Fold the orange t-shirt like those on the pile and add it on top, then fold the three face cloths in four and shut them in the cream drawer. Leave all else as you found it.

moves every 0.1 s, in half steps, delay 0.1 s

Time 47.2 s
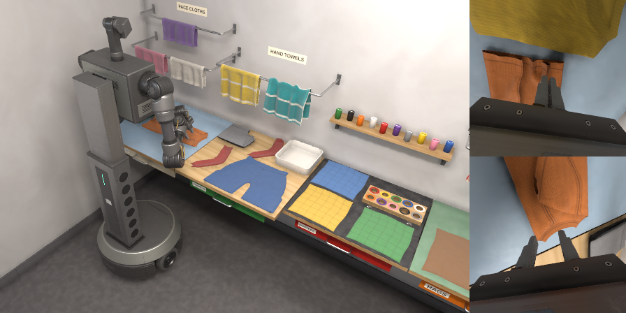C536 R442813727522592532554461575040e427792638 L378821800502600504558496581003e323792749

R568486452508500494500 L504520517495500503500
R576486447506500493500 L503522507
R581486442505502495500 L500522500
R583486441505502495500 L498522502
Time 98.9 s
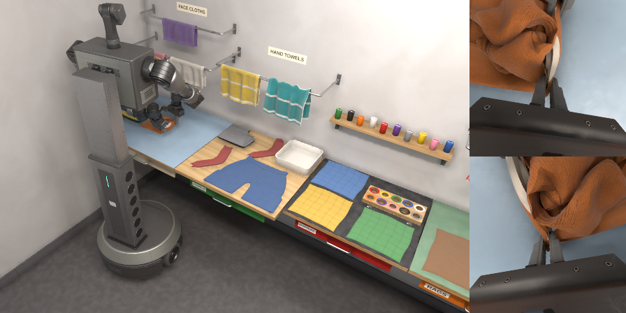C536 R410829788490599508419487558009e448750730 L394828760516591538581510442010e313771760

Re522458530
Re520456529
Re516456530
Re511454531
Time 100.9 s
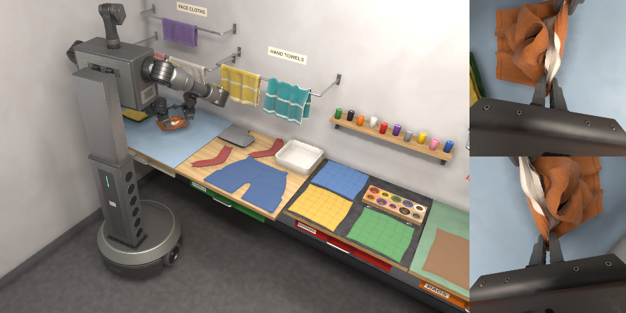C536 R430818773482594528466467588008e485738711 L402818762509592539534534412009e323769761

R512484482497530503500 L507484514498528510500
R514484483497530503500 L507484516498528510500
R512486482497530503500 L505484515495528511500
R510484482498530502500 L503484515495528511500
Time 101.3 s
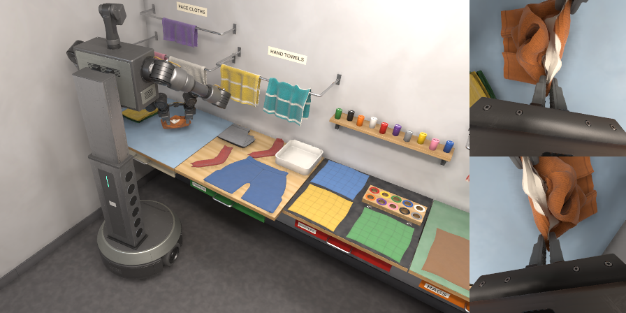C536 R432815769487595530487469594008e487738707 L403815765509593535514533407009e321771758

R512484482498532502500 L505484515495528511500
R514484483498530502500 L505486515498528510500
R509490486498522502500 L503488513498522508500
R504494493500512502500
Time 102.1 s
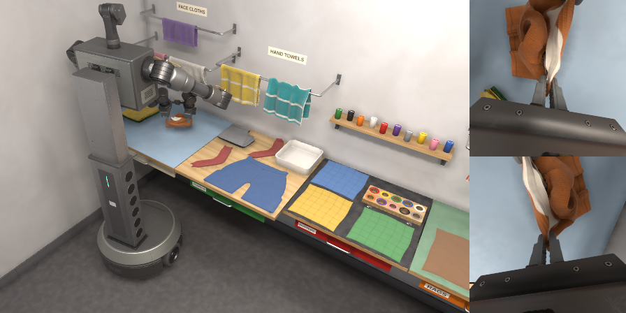C536 R435811765492595531510470595008e488738705 L404811768509595529490530405009e322772754

hold
hold
hold
hold
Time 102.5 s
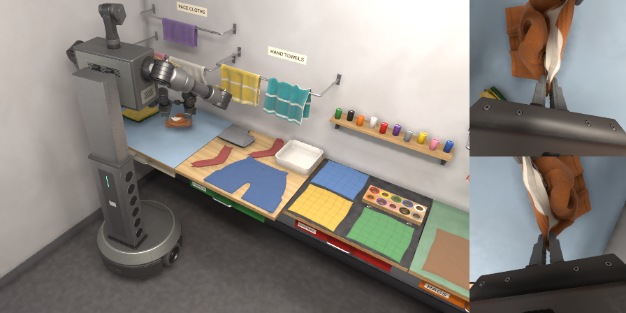C536 R435811765492595531510470595008e488738705 L404811768509595529490530405009e322772754

hold
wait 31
B496500500
B484500500
B469500500
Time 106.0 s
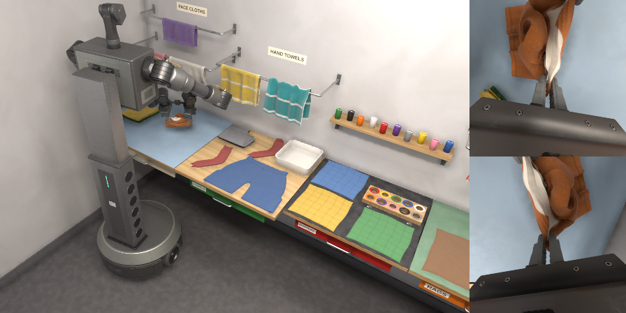C536 R435811765492595531510470595008e488737704 L404811768509595529490530405009e322772753

B455500500
B445500500
B440500500
B439500500
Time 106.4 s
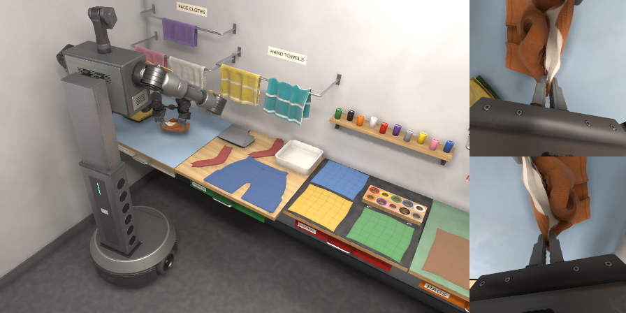C536 R426811747492595531510470595008e481737689 L395811750509595529490530405009e315772738

B444500500
B454500500
B467500500
B481500500
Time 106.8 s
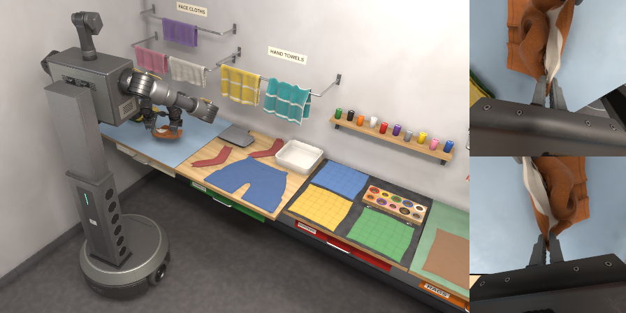C536 R417811727492595531510470595008e471738669 L386811730509595530490531405009e305772717

hold
hold
hold
hold
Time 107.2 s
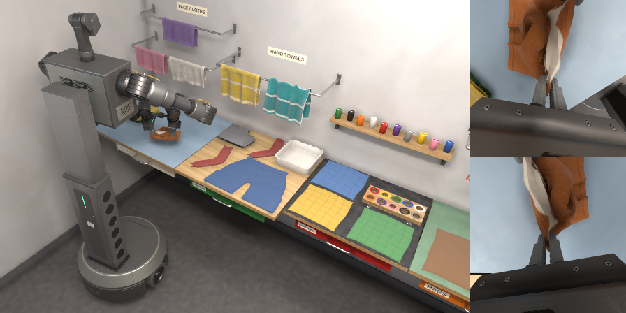C536 R416811725492595531510470595008e469738664 L385811728509595529490530405009e303772713

hold
hold
hold
hold
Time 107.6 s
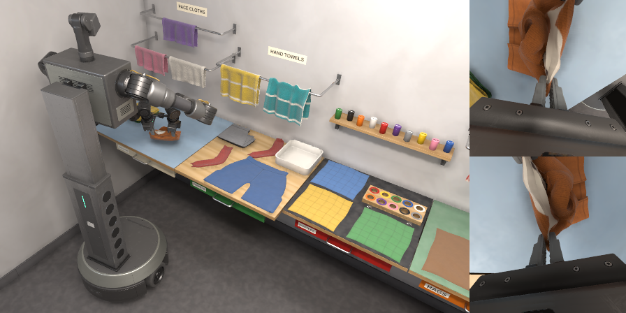C536 R416811724492595531510470595008e469737664 L384811728509595529490530405009e303772713

hold
hold
hold
hold
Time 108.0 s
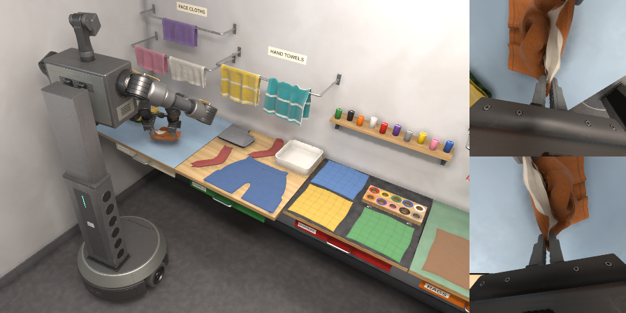C536 R416811725492595531510470595008e469738664 L384811728509595529490530405009e303772713

L500500500
R501496504502500500500 L501498504502502500500
R508480518513506497500 L509480525515506499500
R516462537526510494500 L516462549528510496500
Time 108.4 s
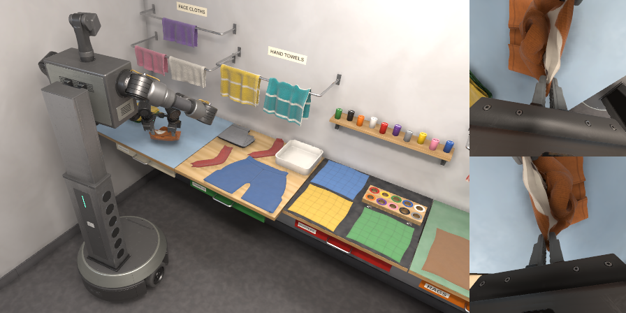C536 R416811725492594532510469594008e469737664 L385811729509595530490531406009e303772713

R520452546534514493500 L522450565534514495500
R521450550536514494500 L522450565534514495500
R516446545534514493500 L519448560534514495500
R512442540534512493500 L514444555534512495500
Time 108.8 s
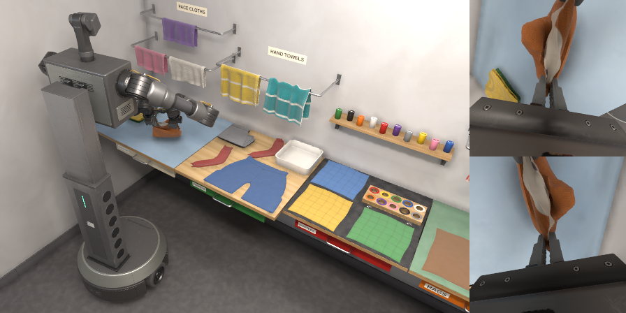C536 R420801735500585553517448584008e471738659 L389801741515585550483553417009e305765728

R507442534534512493500 L513442552532512495500
R507442532533512491500 L511444550532512495500
R507444530530512493500 L512446546530512494500
R507448530528510494500e493518478 L511450543528510494500
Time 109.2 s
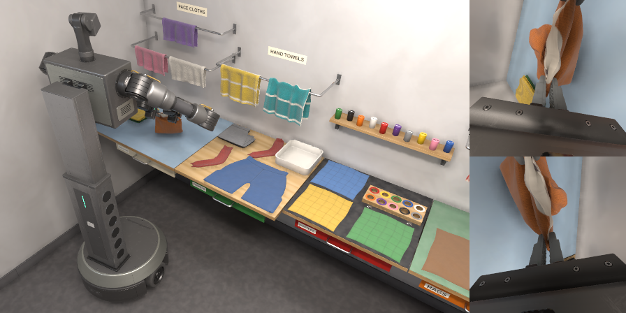C536 R421790742509571570520430568008e472739653 L391790751523571567479571433008e307753744

R506450528528510494500e484526488 L512452540526508494500
R507448524527508492500e472532504 L510450535524508493500
R507446522525508489500e465534519 L509448531525506491500
R507442524527508488500 L509444533525508489500
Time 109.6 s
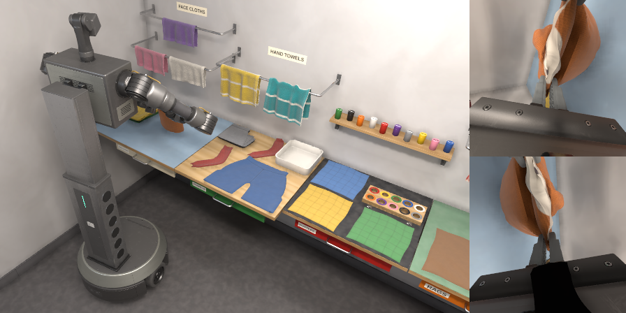C536 R422780747516557581521418554008e470744651 L394780759531557576479582447008e310740755

R506440526529508488500 L509442535527508490500
R508438527529510488500e440548527 L508438537527508490500
R507444522527510488500e440550513 L509442533525506489500
R506466512518508492500e458534505 L506464520516504493500
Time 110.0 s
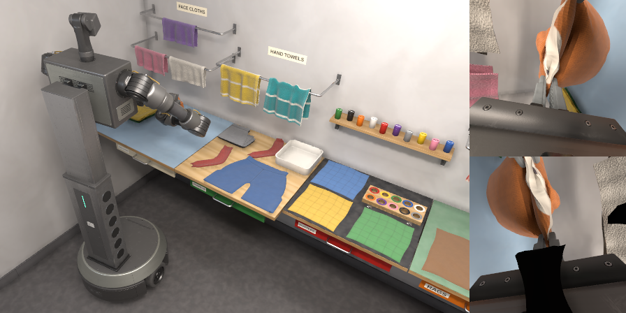C536 R423768752524540589518408536008e461751657 L395768766539539583483592465008e315723764

Re481514502
hold
hold
hold
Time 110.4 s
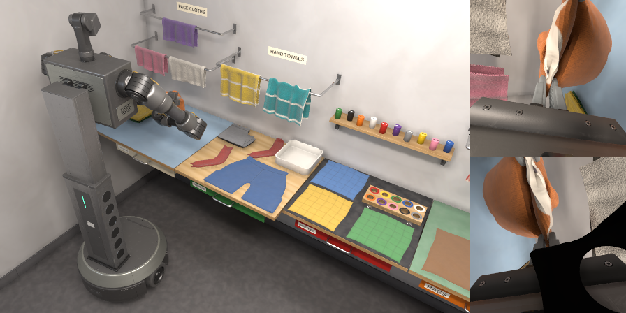C536 R424765753527534590516406531008e456755657 L396765768541534585484594469008e317716766

R500498500
hold
hold
hold
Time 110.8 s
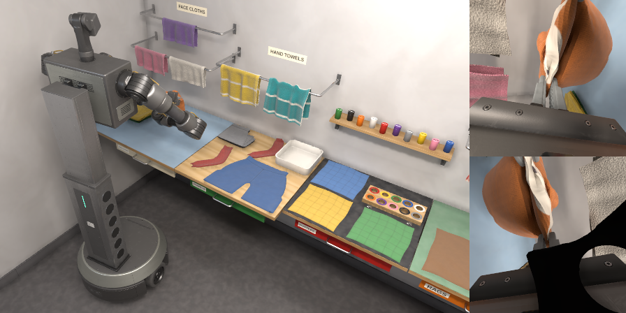C536 R424765753527534590516406531008e455755657 L396765768541534585484594469008e317716766

hold
hold
hold
hold
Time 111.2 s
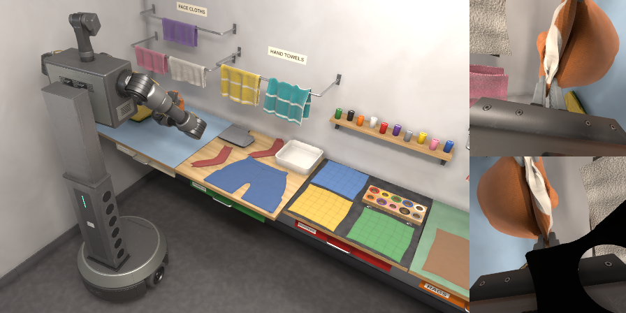C536 R424765753527534590516406531008e455755657 L396765768541535585484594469008e317716766

hold
hold
hold
hold
